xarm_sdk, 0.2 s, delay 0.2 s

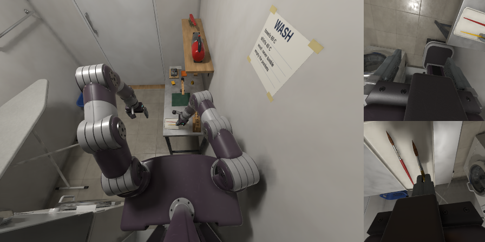R 498 16 56, 3 43 -90, -100 5 -1, 4. L 464 271 250, 0 0 -100, 0 -100 0, 94. Camera 11 -1 953, 50 -2 -87, -4 -100 0
right.set_servo_cartesian([498.3, 15.8, 56.1, -179.4, 25.3, -92.4])
right.set_gripper_position(38)
left.set_servo_cartesian([463.6, 271.1, 250.0, 180.0, 0.1, 0.0])
left.set_gripper_position(850)

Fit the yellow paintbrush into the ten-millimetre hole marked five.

right.set_servo_cartesian([489.6, 1.2, 81.2, -174.4, 16.7, -84.9])
right.set_gripper_position(2)
left.set_servo_cartesian([463.5, 271.3, 250.0, 180.0, 0.1, 0.0])
